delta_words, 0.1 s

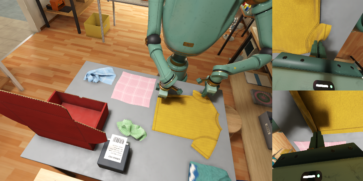R 206 746 560, 5 97 23, -23 23 -95, 2. L 480 742 572, 0 100 4, 23 -4 97, 4. Base. Camera 784, 5 79 62, 100 -6 0

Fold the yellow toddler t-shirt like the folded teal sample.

R right 0 tipaway 0 close 1 L left 2 up 15 near 13 tipaway 2 tipright 1 open 2 B500500500
